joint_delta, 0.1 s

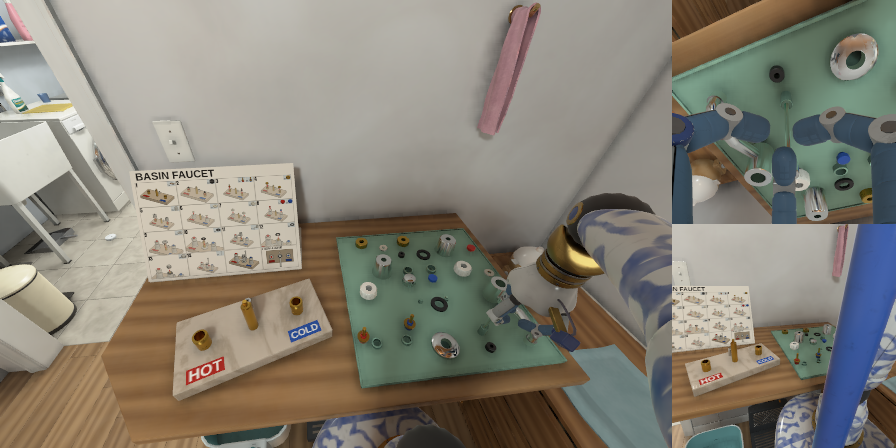R joints 4 -20 -39 120 -10 71 -77, 243 -225 127, 10 -1 -100, 79 61 7, 17, tips 0 -20 132, 14 8 131, -12 7 129. Torso joints 373. Base. Camera 25 140 570, 77 -11 -62, -14 -99 0

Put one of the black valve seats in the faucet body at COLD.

R515507500525505469545497t500502499i498499499m501499501 B500500500
